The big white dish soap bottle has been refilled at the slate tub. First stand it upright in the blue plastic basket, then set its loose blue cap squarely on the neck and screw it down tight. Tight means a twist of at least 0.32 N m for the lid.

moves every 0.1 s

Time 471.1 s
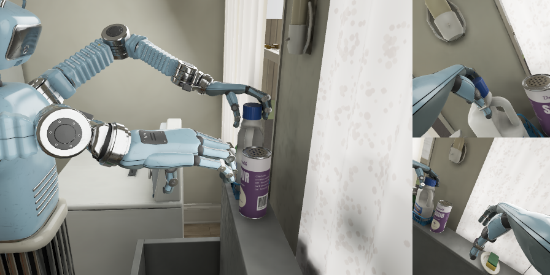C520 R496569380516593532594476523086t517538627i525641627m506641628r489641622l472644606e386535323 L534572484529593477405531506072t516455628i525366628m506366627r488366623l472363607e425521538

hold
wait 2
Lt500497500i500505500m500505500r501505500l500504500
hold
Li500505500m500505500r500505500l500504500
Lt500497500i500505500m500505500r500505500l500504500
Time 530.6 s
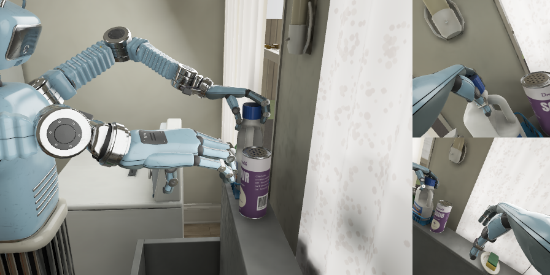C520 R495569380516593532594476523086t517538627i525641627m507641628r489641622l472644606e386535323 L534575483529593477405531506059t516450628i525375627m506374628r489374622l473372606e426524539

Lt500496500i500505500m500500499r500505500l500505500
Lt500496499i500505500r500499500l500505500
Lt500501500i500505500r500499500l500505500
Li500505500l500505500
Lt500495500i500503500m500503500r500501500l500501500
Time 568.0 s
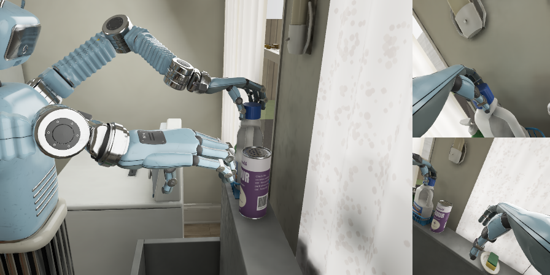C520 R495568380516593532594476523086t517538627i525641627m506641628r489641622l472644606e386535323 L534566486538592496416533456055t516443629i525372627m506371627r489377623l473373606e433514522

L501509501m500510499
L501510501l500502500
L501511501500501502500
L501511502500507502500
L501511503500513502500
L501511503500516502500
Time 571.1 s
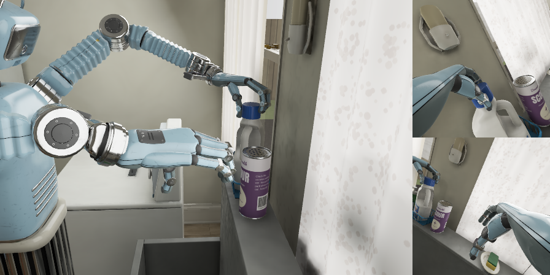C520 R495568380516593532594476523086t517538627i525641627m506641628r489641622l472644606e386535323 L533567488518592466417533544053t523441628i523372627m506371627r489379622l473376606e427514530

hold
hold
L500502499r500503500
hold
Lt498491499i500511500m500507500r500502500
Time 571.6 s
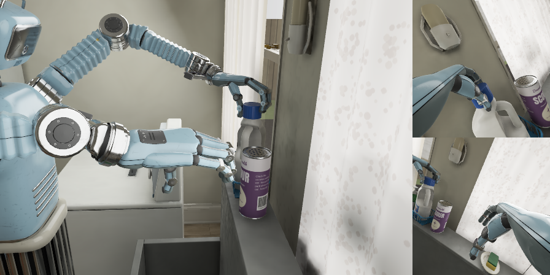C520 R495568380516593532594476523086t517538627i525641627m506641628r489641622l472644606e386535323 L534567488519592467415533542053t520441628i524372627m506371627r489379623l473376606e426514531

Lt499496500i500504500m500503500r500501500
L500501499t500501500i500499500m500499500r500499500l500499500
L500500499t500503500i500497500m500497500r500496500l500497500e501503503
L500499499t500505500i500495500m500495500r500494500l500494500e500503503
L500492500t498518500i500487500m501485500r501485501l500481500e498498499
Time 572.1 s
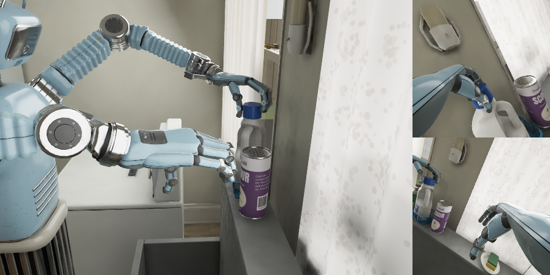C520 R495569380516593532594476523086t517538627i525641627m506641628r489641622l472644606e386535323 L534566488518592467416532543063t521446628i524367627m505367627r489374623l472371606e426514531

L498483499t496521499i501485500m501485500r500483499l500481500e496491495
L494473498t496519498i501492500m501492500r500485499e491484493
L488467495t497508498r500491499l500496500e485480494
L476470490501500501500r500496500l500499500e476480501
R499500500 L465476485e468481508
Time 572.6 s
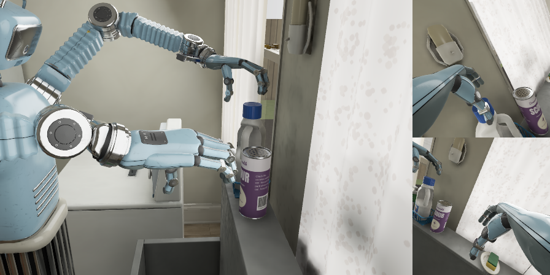C520 R496569380516593532594476523086t517538627i525641627m506641628r489641622l472644606e386535323 L526552484518593467415532543094t516466627i525356628m507356628r489356622l472353606e419506529

L459481482e465484511
L459486481e467488512
L467490484e474493509
L478493488e483496506
L489497494e492498503
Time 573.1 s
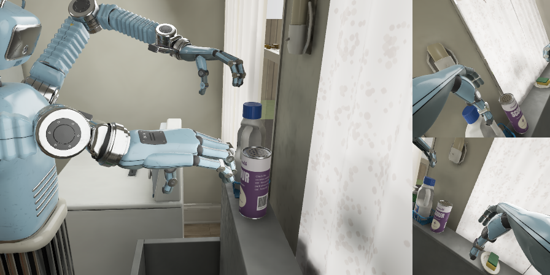C520 R495568380516593532594476523086t517538627i525641627m506641628r489641622l472644606e386535323 L509545476518593467416532543094t516466626i525356628m507356628r489356622l472353606e403500535

L497499498e498499501
hold
hold
hold
hold
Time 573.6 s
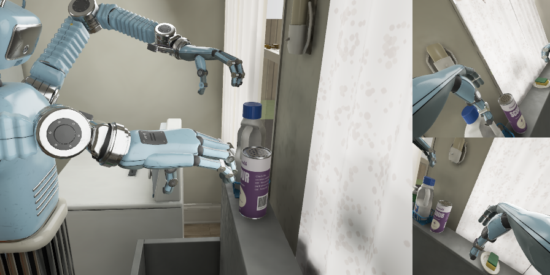C520 R495569380516593532594476523086t517538627i525641627m506641628r489641622l472644606e386535323 L509545475518593467416532543094t516466626i525356628m507356628r489356622l472353606e402500535

hold
hold
hold
hold
hold
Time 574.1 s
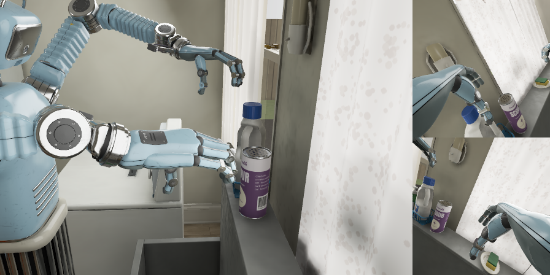C520 R495569380516593532594476523086t517538627i525641627m506641628r489641622l472644606e386535323 L509546475518593467416532543094t516466626i525356628m507356628r489356622l472353606e402500535

done
